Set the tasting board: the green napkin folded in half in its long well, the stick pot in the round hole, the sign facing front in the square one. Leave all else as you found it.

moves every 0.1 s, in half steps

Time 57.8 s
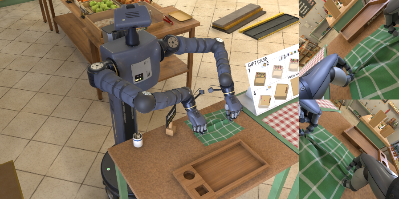C539 R557791543500600501560501420016t515521624i516562623m507543567r490540560l479540554e489712509 L602790565501600499460501592000t516463623i517447624m506455563r490457556l478458551e595734668

Rt501512498i500495499m500500497r500501497l500501498
Rt501510498i501495499m500500497l500501498
Rt501508499i501496499m500501498
R502506498i500496499r500501499l500501499
Rt501506499i500497500m500502499
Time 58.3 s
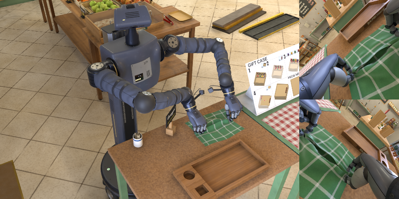C539 R557791543500600500560500420003t515531622i517555622m507544563r490541557l478541551e490713509 L602790565501600500460501592000t516463623i517447624m506455563r490457556l478458551e595734668

Rt501507499i500497500r499501499
Rt501507499i501497500r499501499
Rt501508499i500496500
Rt501509498i500496499r500501499
Rt501509498i500496499
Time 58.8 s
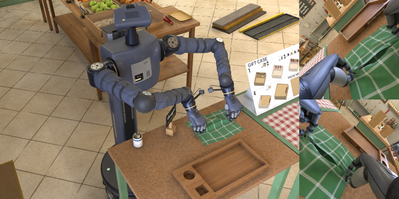C539 R557791543500600500560500420000t515533623i517551622m507545562r490542556l478542551e490713509 L602790565501600499460501592000t516463623i517447624m506455563r490457556l478458551e595734668

Rt501510498i501496499
hold
R502506494
Rt501510497i500496499
Rt501510497
Rt501511497
Ri501496498
R502500496i501495498e498508498 L500502502502502502500
R502486494498502500500e493516493 L500488502502504502500e500502502
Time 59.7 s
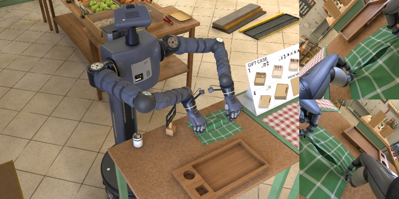C539 R557790543500600500560500420000t515535623i517550623m507545563r490543556l478542551e489713508 L602790566500600500461500592000t516463623i517448624m506455563r490457556l478458551e595734668

R502470496500504500500e493510493 L500472500e502498502
R502460500500504500500t501510497 L496460500500504500500
R502456500 L496454500500506500500i501509496
R502458500500504500500 L498458500
R502468500 L498468498502504502500
